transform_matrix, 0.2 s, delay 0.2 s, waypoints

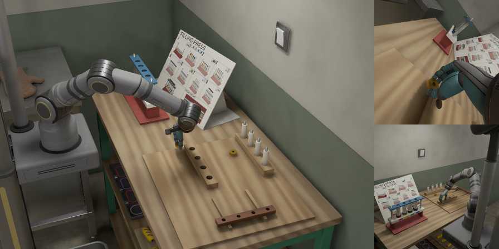R 473 -120 56, 0 0 -100, 11 99 -1, 22, tips 13 22 104, 18 57 106, 3 56 105. Base. Camera -38 -1507 1085, 31 78 -54, 93 -37 0
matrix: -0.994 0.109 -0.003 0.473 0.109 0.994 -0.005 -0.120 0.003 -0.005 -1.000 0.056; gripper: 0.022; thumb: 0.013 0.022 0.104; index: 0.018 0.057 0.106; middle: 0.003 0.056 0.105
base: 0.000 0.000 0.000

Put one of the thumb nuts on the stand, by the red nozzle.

matrix: -0.982 0.187 -0.007 0.487 0.187 0.982 0.005 -0.036 0.008 0.003 -1.000 0.126; gripper: 0.008; thumb: 0.014 0.031 0.102; index: 0.017 0.050 0.104; middle: 0.003 0.053 0.104
